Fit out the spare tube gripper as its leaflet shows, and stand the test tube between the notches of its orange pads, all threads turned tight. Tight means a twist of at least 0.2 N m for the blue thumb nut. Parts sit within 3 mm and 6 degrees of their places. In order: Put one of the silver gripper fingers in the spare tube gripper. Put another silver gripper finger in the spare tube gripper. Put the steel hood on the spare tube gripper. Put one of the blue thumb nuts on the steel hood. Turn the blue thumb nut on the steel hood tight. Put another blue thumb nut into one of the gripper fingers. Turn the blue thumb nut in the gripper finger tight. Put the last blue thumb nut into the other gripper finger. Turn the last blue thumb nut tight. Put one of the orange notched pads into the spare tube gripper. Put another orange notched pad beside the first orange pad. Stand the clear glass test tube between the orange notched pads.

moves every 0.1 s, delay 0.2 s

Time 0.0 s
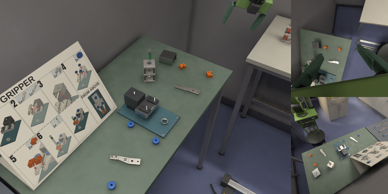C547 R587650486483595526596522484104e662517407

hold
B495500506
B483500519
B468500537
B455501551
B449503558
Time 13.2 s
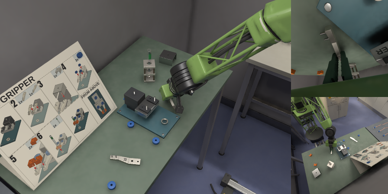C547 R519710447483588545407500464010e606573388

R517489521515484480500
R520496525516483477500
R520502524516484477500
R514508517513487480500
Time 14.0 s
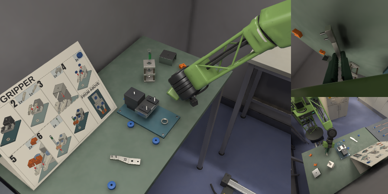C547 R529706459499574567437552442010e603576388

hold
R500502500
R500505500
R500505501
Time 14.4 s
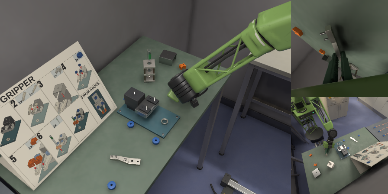C547 R530707459500572569441556442010e603577388

R500504500499500500510
R500501500499500500506
hold
hold
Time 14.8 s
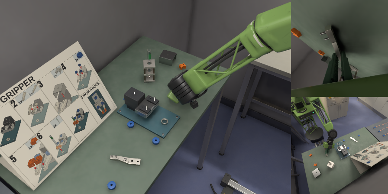C547 R530709460500572569441556442013e602578388

hold
hold
hold
hold
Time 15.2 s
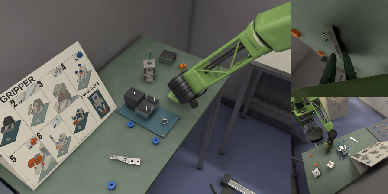C547 R530709460500573569441556441020e602578388

hold
R497500498
R495500495
R494500493
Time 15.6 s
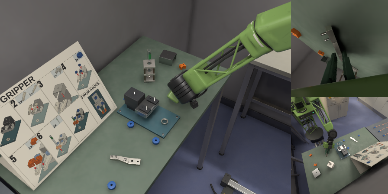C547 R530709460500573569441556441016e602578388

R495500494
R494499494
R495499494
R497499496
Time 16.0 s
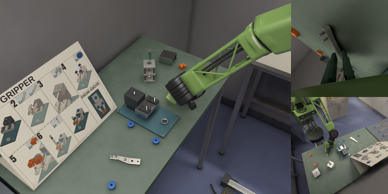C547 R527709457500573569441556441016e601579387

hold
hold
hold
R499491500498499508500
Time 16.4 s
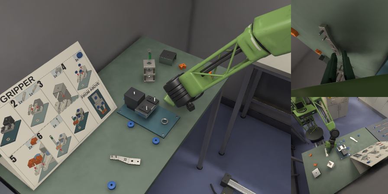C547 R526709456500573569441556441016e600579385

R498482501495499516517
R501480504489500522500
R501488507485500525500
R503494509483501524500
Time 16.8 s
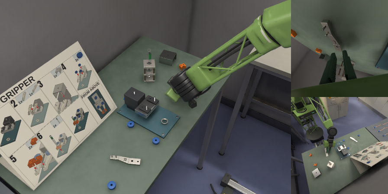C547 R525704456489575565434543439024e605574386

R503503505482501520500
R501509502485501514500
R501507501492500507500
hold
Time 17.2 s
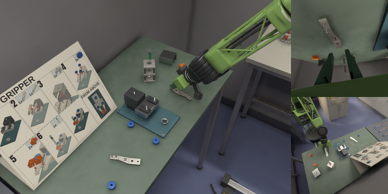C547 R526703459465581547425506434033e616564395

hold
hold
hold
R500506500
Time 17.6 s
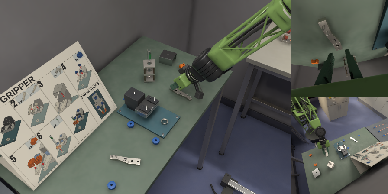C547 R526704459462581544425500434033e617564397

R500512501
R500515501
R500514500
R500510499
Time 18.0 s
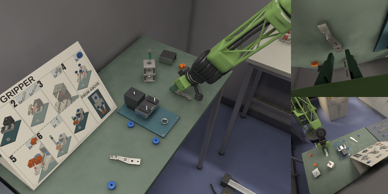C547 R526707459462581544425500434033e616566398

R500507500
hold
hold
hold
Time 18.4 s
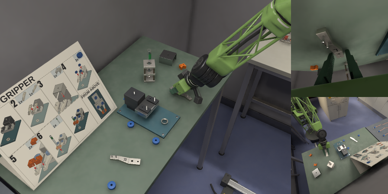C547 R526711459462581544425500434033e614568399

R500500500500500500467
hold
hold
hold
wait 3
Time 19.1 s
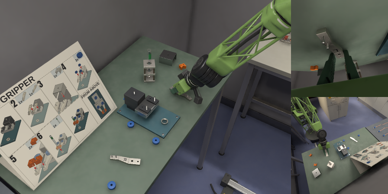C547 R526711459462581544425500434022e614569399

hold
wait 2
R500488499
R499475498501500501500
R495461493502499502500
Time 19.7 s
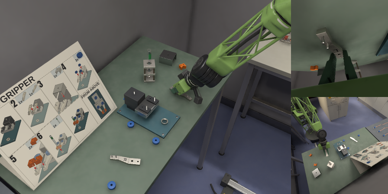C547 R526711459462581544425500434021e614569399

R489456488502498501500
R482457478501496501500
R475463470501495501500
R469474464501494501500
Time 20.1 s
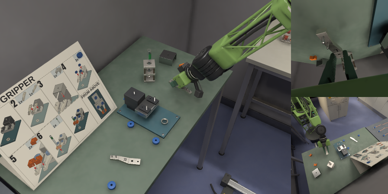C547 R524697456460580545426500433021e619560394

R467481460500494500500
R466486458500493500500
R465490457499492500500
R466496458499492500500
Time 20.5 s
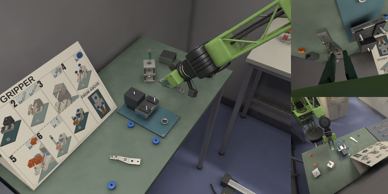C547 R512685442456579542431500427021e619556384

R469503461498493499500
R478511471498495499500
R488516485499497498500
R496513495
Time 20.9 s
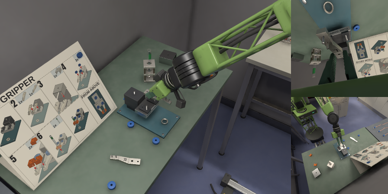C547 R499682426452580537439500421021e614559375

hold
R501500500
hold
hold
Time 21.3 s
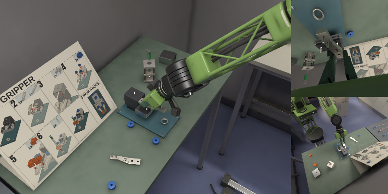C547 R495687420453581534442500419021e610562374

R500502500
R500504500499500500500
R500506500
R501506501
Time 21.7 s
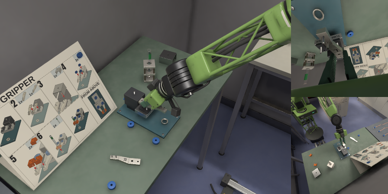C547 R495688420453581534442500419021e610562374

R500508500
R500510500
R500510499
R500509500
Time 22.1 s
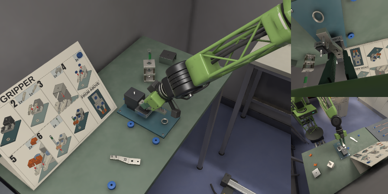C547 R495690420453581533442499419021e609563374

R500506500
R500504500
R500502500
hold
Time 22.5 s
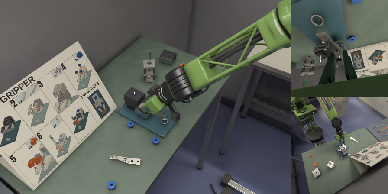C547 R495694420453581533442499419021e607565375

hold
R500502500500500500511
hold
hold
hold
